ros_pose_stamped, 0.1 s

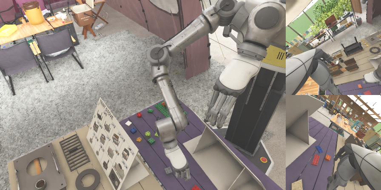R 665 -59 137, -2 4 -100, 41 91 3, 37, tips 13 14 127, 16 87 127, 7 47 80, -11 44 71. L 659 46 623, 0 0 -100, -100 0 0, 104, tips 9 10 133, 25 -112 135, 7 -113 135, -11 -113 131. Base. Camera 1090 192 1057, -51 -54 -67, -68 73 -7
right_pose: {position: {x: 0.6654, y: -0.0594, z: 0.1372}, orientation: {x: -0.210, y: -0.977, z: -0.017, w: 0.014}}
right_gripper: {position: 0.0365}
right_thumb: {thumb_x: 0.0133, thumb_y: 0.0143, thumb_z: 0.1267}
right_index: {index_x: 0.0159, index_y: 0.0870, index_z: 0.1275}
right_middle: {middle_x: 0.0068, middle_y: 0.0471, middle_z: 0.0801}
right_ring: {ring_x: -0.0107, ring_y: 0.0437, ring_z: 0.0715}
left_pose: {position: {x: 0.6592, y: 0.0458, z: 0.6231}, orientation: {x: -0.707, y: 0.707, z: 0.001, w: 0.000}}
left_gripper: {position: 0.1037}
left_thumb: {thumb_x: 0.0088, thumb_y: 0.0099, thumb_z: 0.1331}
left_index: {index_x: 0.0249, index_y: -0.1124, index_z: 0.1349}
left_middle: {middle_x: 0.0065, middle_y: -0.1126, middle_z: 0.1353}
left_ring: {ring_x: -0.0113, ring_y: -0.1132, ring_z: 0.1313}
base: {forward: 0.0000, left: 0.0000, turn_left: 0.000}

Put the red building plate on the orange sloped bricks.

right_pose: {position: {x: 0.6544, y: -0.0185, z: 0.1019}, orientation: {x: -0.128, y: -0.992, z: -0.012, w: 0.007}}
right_thumb: {thumb_x: 0.0131, thumb_y: 0.0143, thumb_z: 0.1267}
right_middle: {middle_x: 0.0072, middle_y: 0.0471, middle_z: 0.0799}
right_ring: {ring_x: -0.0107, ring_y: 0.0438, ring_z: 0.0716}
left_pose: {position: {x: 0.6592, y: 0.0459, z: 0.6231}, orientation: {x: -0.707, y: 0.707, z: 0.002, w: 0.000}}
base: {forward: -0.0001, left: 0.0001, turn_left: 0.000}
